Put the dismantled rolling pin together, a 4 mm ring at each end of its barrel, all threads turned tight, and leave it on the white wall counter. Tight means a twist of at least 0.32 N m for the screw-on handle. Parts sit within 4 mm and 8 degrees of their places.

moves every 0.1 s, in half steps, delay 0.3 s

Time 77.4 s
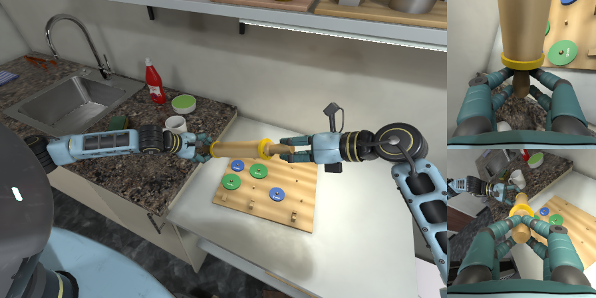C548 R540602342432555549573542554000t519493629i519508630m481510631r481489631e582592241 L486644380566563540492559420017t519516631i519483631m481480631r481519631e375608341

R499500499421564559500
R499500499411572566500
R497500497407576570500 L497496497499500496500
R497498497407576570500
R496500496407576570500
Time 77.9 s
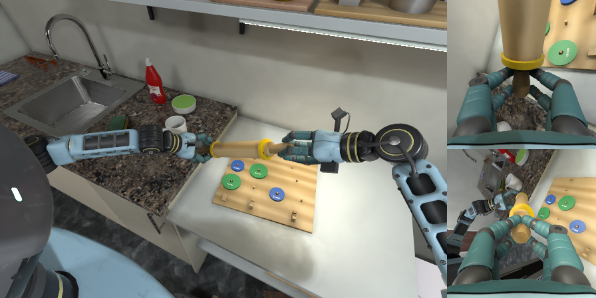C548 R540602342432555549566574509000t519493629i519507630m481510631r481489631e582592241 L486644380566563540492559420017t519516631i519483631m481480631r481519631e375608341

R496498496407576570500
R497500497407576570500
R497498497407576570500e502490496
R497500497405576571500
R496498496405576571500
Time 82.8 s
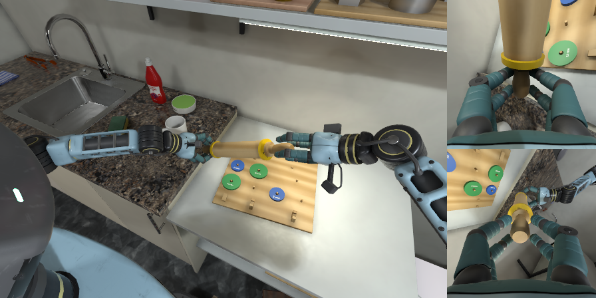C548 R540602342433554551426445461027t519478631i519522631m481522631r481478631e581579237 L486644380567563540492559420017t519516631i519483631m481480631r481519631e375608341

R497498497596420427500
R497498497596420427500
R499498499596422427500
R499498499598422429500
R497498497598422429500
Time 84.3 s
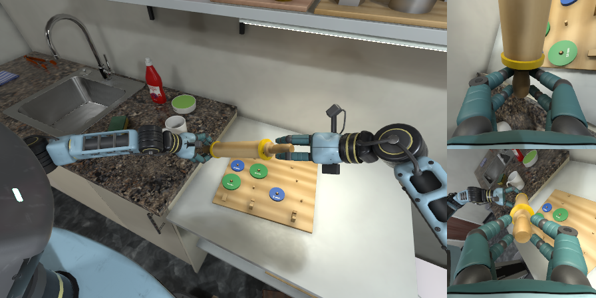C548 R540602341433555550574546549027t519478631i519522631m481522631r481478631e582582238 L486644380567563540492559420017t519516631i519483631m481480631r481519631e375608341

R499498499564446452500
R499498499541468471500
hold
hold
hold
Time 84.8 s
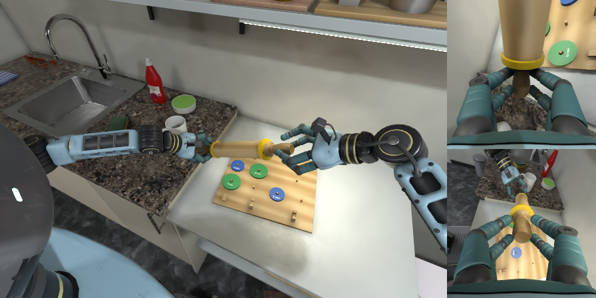C548 R540602341433555550538468587027t519478631i519522631m481522631r481478631e582583238 L486644380567563540492559420017t519516631i519483631m481480631r481519631e375608341

R497498497
Rt500505500i500495500m500495500r500504500
R497498497499500501500
R497498497497502503500t500505500m500495500r500504500
Rt500505500i500495500m500495500r500504500
R497498497496504501500t500505500i500495500m500495500r500504500
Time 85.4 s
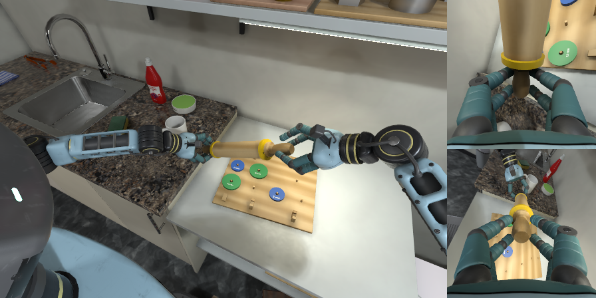C548 R540602341433555551531459586023t519480631i519520631m481520631r481479631e582583238 L486644380567563540492559420017t519516631i519483631m481480631r481519631e375608341

R497498497494504503500t500505500m500495500r500504500
Rt500505500i500495500m500495500r500504500
R497498497496504504500t500505500i500495500m500495500r500504500
R497498497494504505500t500505500m500500499r500504500
R497500497485512511500t500506500i500500499m500501500r500499500
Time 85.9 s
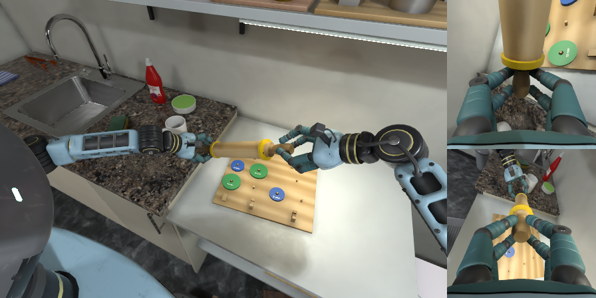C548 R540602341433555550534462586009t519487631i519513631m481514631r481485631e582583238 L486644380567563540492559420017t519516631i519484631m481480631r481519631e375608341

R496500498472522520500t500504498i500495498m500493497r500504498
R496498498447544540500t500506496i500489495m500485495r500510496
R496498498424562556500t500506495i500488495m500485494r500511495
R497498497410574567500t499506497m500487495
R497498497405578571500t499507497i500490495m500486494r500512495
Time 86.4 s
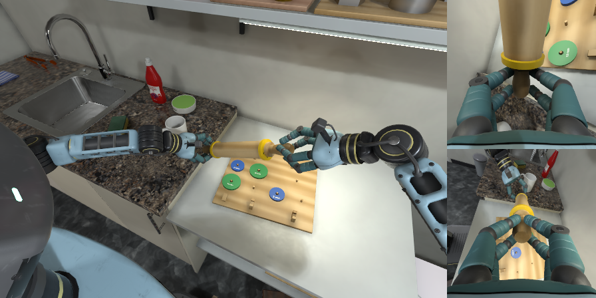C548 R540602341433555550545476586002t519492631i519511631m481513631r481487631e582583238 L486644380567563540492559420017t519516631i519484631m481480631r481519631e375608341

R497498497404580573500t499507497i500489495m500485493r500513494
R497498497404580573500t500508497i500487494m500483493r500515494
R497498497404580573500
R497498497404580573500
R497498497404580573500t499508496
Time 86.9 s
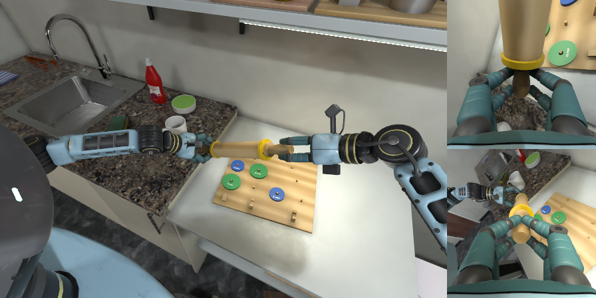C548 R540602341433555550574556538000t519493630i519507630m481511631r481488630e582583238 L486644380567563540492559420017t519516631i519484631m481480631r481519631e375608341

R497498497404580573500
R499496499404580573500e498490504
R499496499404580573500
R499496499402580571500
R497498497401580572500
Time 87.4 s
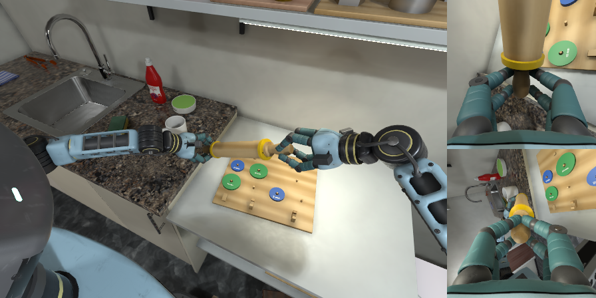C548 R540602341433555550527581448000t519494630i519507630m481510631r481488630e582583238 L486644380567563540492559420017t519516631i519483631m481480631r481519631e375608341

R497498497402578574500
R499498499404580573500
R500498497402580571500e499488501
R500498497402580571500
R499498496404578573500
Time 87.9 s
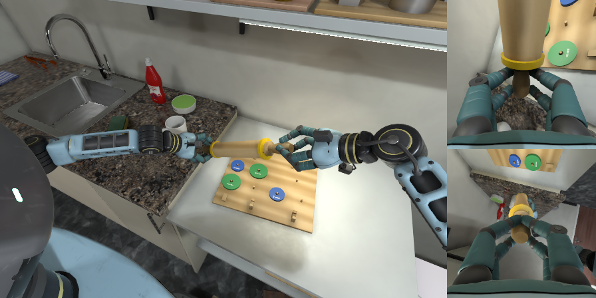C548 R540602341433555550451518415000t519494630i519507630m481510631r481488630e581581238 L486644380567563540492559420017t519516631i519483631m481480631r481519631e375608341

R497500497404578573500
R497498497404578573500
R500498497401578572500
R499498496401580572500e498488504
R499498496401580572500
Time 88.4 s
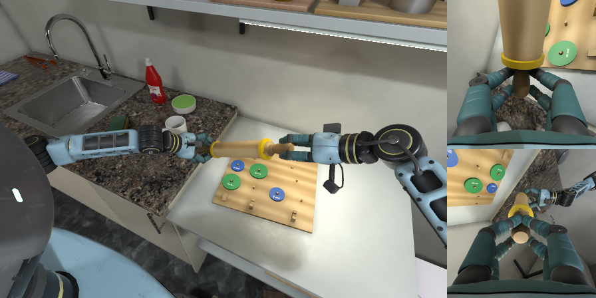C548 R540602342433555550428436474000t519494630i519507630m481510631r481488630e581580237 L486644380567563540492559420017t519516631i519483631m481480631r481519631e375608341

R496498496404580573500
R497498497407576570500
R499498496424560556500
R499498496446542542500e498488504
R494498497462530530500e494466503
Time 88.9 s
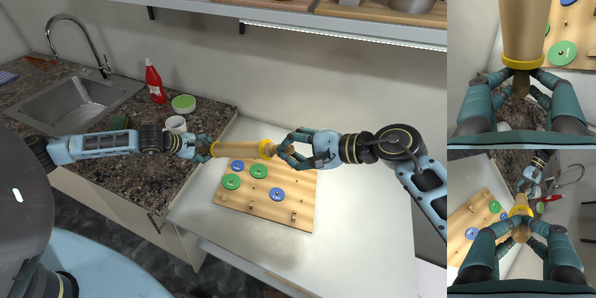C548 R540602341433555550484423562000t519494630i519507630m481510631r481488630e581578237 L486644380567563540492559420017t519516631i519483631m481480631r481519631e375608341

R497498497475522520500e492456500
Rt499504498i500493497m500489495r500510496
hold
R499498496
hold
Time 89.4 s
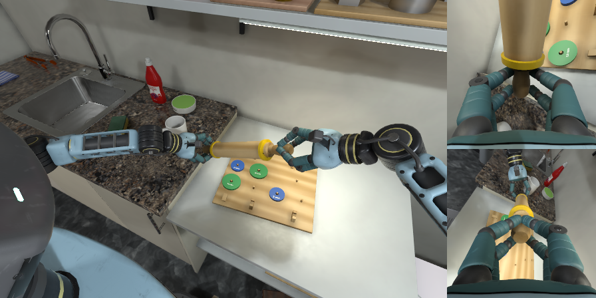C548 R540602342432554550524452584000t519494630i519507630m481510631r481488630e580574237 L486644380567563540492559420017t519516631i519484631m481480631r481519631e375608341

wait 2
R497498497501498499500m500489495
R497498497504496496500t499500500i500498499m500494497r500505498
R497498497519484485500t499492501i500507501m500503499r500498500e503512503 Lt500469481i500541472m500546466
R499498496537470472500t499487501i500512501m500509500r500493500
R499498496561452454500t499487501i500513501m500510500r500493500e506528503
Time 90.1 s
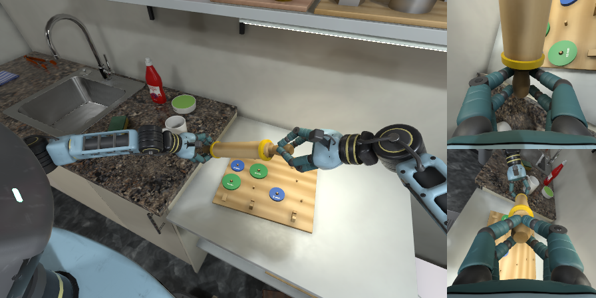C548 R540602341433554550524452584000t519493630i519507630m481511631r481488631e580572237 L486644380567563540492560420017t519516631i519484631m481480631r481519631e375608341

R499496496579436441500i500511501m500509501
R497498497590426433500t500497500i500506500m500505500
R497498497595422429500i500501500m500501500
R497498497598422429500t500501500
R497498497596422427500m500499500
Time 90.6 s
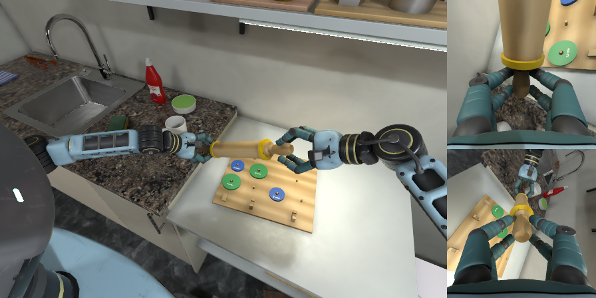C548 R540602341433555550482422560025t518479631i519520631m481520631r481480631e581576237 L486644380567563540492559420017t518516631i519483631m481480631r481518631e375608341

R497500497596422427500i500499500
R497500497596422427500
R497500497598422429500
R497498497598422429500
R499498496598422426500e500500503
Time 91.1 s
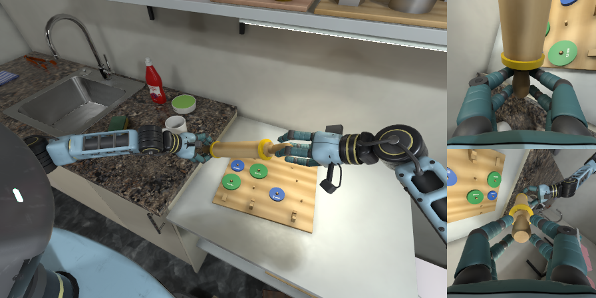C548 R540602341433555550428436473024t518480631i519521631m481521631r481480631e581579237 L486644380567563540492559420017t518516631i519483631m481480631r481518631e375608341

R499498496598422426500
R497498497598422426500
R497498497596422427500
R499498499596422427500
R499498499596422427500
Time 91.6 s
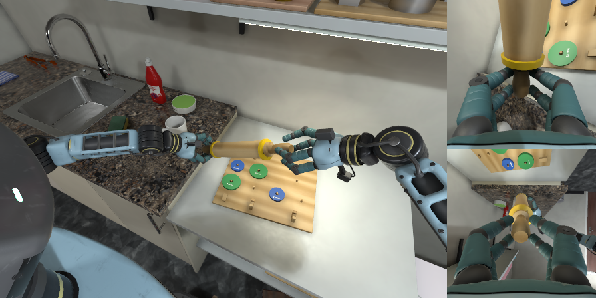C548 R540602341433554551451519415024t518480631i519520631m481520631r481480631e581580237 L486644380567563540492559420017t518516631i519483631m481480631r481518631e375608341

R497498497596420427500
R497498497596420427500
R497498497598422429500e499496501
R497498500598422429500
R496496498598422429500
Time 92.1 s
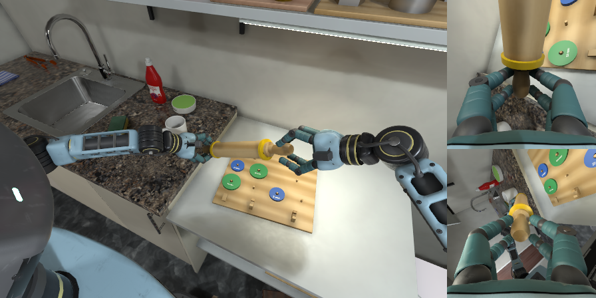C548 R540602341433555550528581448024t518480631i519520631m481520631r481480631e581582237 L486644380567563540492559420017t518516631i519483631m481480631r481518631e375608341

R497498497598422426500
R497498497598422426500
R497498497596422427500
R497498497596422427500
R497498497593422430500
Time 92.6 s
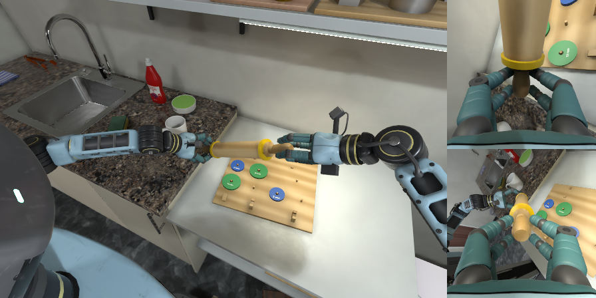C548 R540602341433554550574556538024t518480631i519520631m481520631r481480631e581582237 L486644380567563540492559420017t518516631i519483631m481480631r481518631e375608341

R497498497582432438500
R499498499564446452500
R499500499541468471500
hold
hold
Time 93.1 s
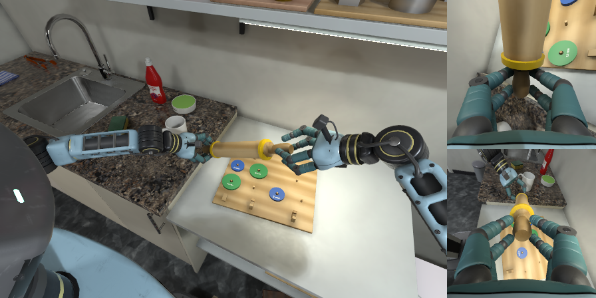C548 R540602341433555550544476586024t518480631i519520631m481520631r481480631e582584238 L486644380567563540492559420017t518516631i519483631m481480631r481518631e375608341

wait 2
Rt500505500i500495500m500495500r500504500
R497498497497502503500
Rt500505500m500495500r500504500
R497498497493506504500t500505500i500495500m500495500r500504500
R497498497481516512500t500505500i500495500m500495500r500504500
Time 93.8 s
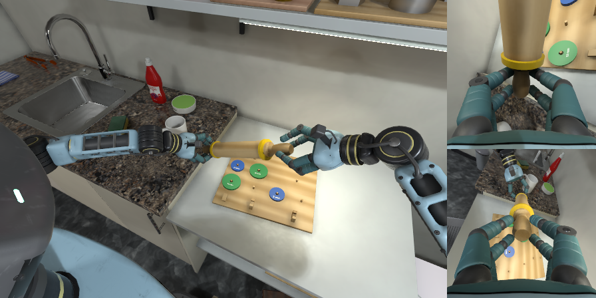C548 R540602341433554550533461586022t518481631i519520631m481520631r481480631e582584237 L486644380567563540492559420017t518516631i519483631m481480631r481518631e375608341

R496498498466528526500t500505500i500495500m500495500r500504500
R496498498443546544500t501500500i500495500m500497500r500504500
R496498498421564559500t500499500i500499500m500500499r500504501e499490501
R497498497408574568500t500504499i500497499m500495498r500503499
R497498497404578573500t500509497i500491496m500488495r500508496
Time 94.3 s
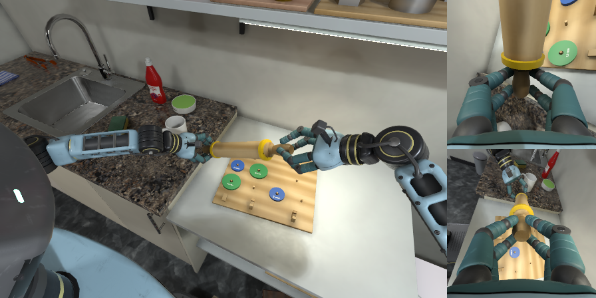C548 R540602341433555550543473586008t518488631i519513631m481513631r481486631e582584237 L486644380566563540492559420017t518516631i519483631m481480631r481518631e375608341

R497500497404578573500t500512495i500485493m500482493r500513493
R499500499402580571500t500511495i500485493m500483492r500514493
R499498499402580571500m500484493
R497498497402580571500
R497498497404580573500e499490501
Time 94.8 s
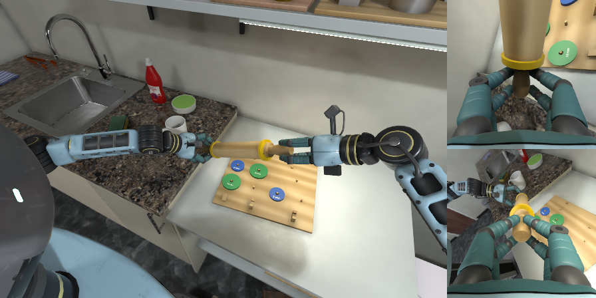C548 R540602341432554550574551544002t519491631i519509630m481511631r481489630e582583237 L486644380567563540492559420017t518516631i519484631m481480631r481518631e375608341

R497498497404578573500
R497498497404578573500
R497498497402578574500
R497498497401580572500
R497498497402580571500
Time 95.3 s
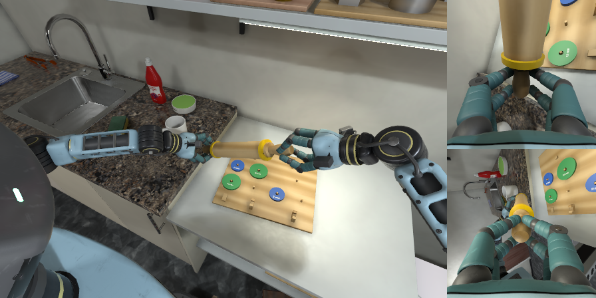C548 R540602341433554550532583454001t519492630i519508630m481510630r481490630e581582237 L486644380567563540492559420017t518516631i519483631m481480631r481518631e375608341

R497498497402580571500
R497498497404580573500e499490501
R497498497402578574500
R497498497404578573500
R497498497404578573500
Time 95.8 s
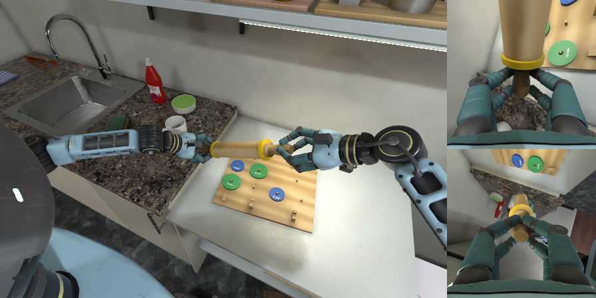C548 R540602341433555550455524414001t519492630i519508630m481510630r481490630e581581237 L486644380567563540492559420017t518516631i519483631m481480631r481518631e375608341

R497498497402578571500
R496498498401578572500
R496498498401580572500e498486504
R496498498402580574500
R497498497404580573500
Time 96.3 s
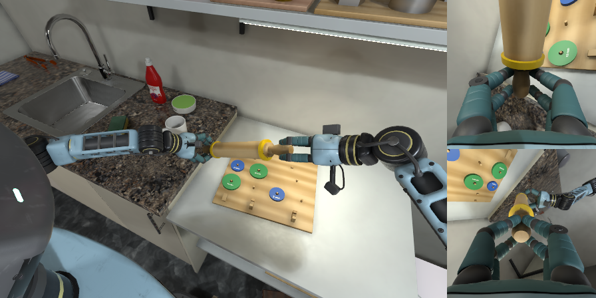C548 R540602341433554550427440468001t519492630i519508630m481510630r481490630e581580237 L486644380567563540492559420017t518516631i519483631m481480631r481518631e375608341

R497498497404578573500
R497498497407576570500
R496498498421562559500e497482506
R493498498439548546500e493462504
R496498498459532529500e489444502
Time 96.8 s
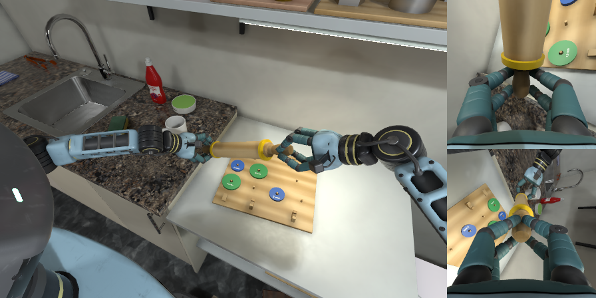C548 R540602341433554550479421557000t519492630i519508630m481510630r481490630e581578237 L486644380567563540492559420017t518516631i519483631m481480631r481518631e375608341

R499498499477520516500
hold
hold
hold
R497498497501498499500
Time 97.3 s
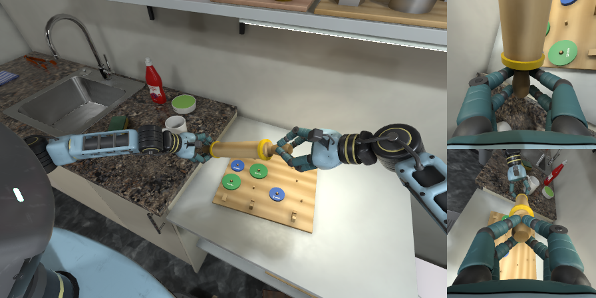C548 R540602341433555550526454585000t519492630i519508630m481510630r481490630e580571237 L486644380567563540492559420017t518516631i519483631m481480631r481518631e375608341

R497498497507494496500t499505497i500491495m500490495r500509496
R496498496519484485500t499496500i500502499m500501499r500499499e504516504
R496498496537470472500t499489501i500510501m500509501r500492501e507530502
R497500497561452454500t500488501i500512501m500511501r500491501e508538503
R497500497582436441500t500489501i500512501m500511501r500491501
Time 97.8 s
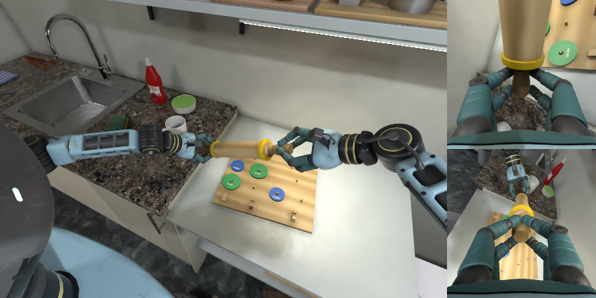C548 R540602341433554550525453585001t519492630i519509630m481510630r481489630e579570237 L486644380567563540492559420017t518516631i519483631m481480631r481518631e375608341

R497500497592426432500t500496501i500507501r500495501
R497498497595424429500i500502500m500502500
R497498497596422427500t500501500i500499500m500499500
R497498497596422427500r500501500
R497498497596422427500r500501500
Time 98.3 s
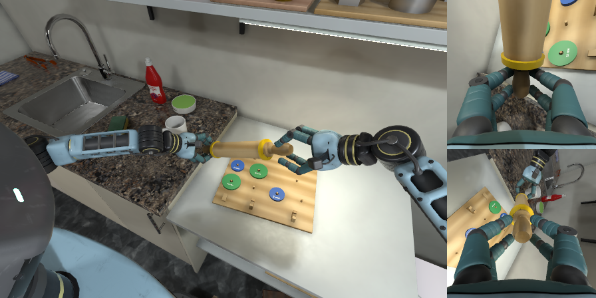C548 R540602341433554550469418548026t519479631i519521631m481521631r481480631e581577237 L486644380567563540492559420017t518516631i519483631m481480631r481518631e375608341

R497498497596422427500
R497500497598422426500
R497500497598422426500
R497498497598422426500
R499498499596422427500e500498506
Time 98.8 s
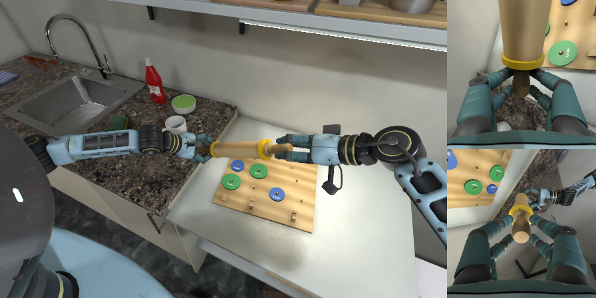C548 R540602341433554551426447458024t519480631i519520631m481520631r481480631e581579237 L486644380567563540492559420017t518516631i519483631m481480631r481518631e375608341

R499498499596422427500
R499498499596422427500
R497498497596422427500
R497498497598422426500
R497498497598422426500
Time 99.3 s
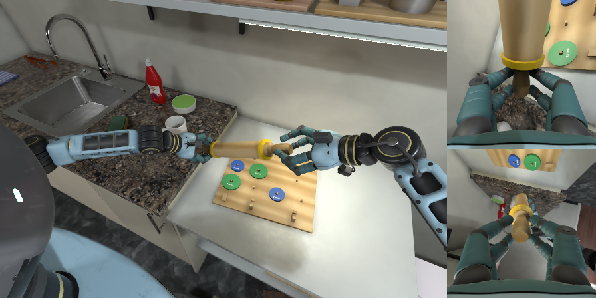C548 R540602341433554551463534414024t519480631i519520631m481520631r481480631e581580237 L486644380567563540492559420017t518516631i519483631m481480631r481518631e375608341

R497498497598422426500
R497498497596422427500
R497500497596420427500
R497500497596420427500e500498506
R497498497598422429500
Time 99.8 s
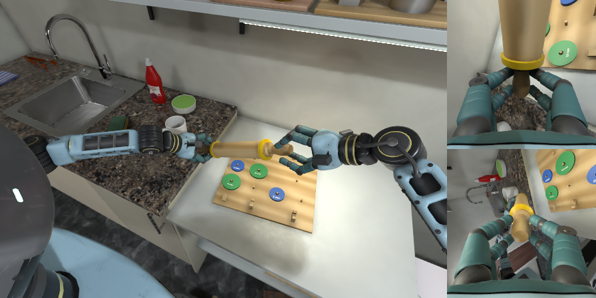C548 R540602341433554551540584463024t519480631i519520631m481520631r481480631e581582237 L486644380567563540492559420017t518516631i519483631m481480631r481518631e375608341

R499496499598422429500
R497498497599422428500
R497498497598422426500
R496500498595424429500
R496498498582434438500
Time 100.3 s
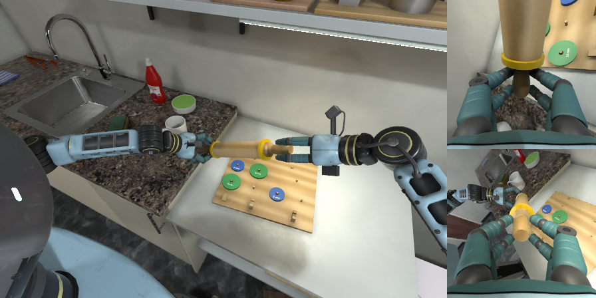C548 R540602341433554550573543552024t519480631i519520631m481520631r481480631e582583237 L486644380567563540492559420017t518516631i519483631m481480631r481518631e375608341

R496498498566448450500
R497498497541468471500
hold
hold
hold
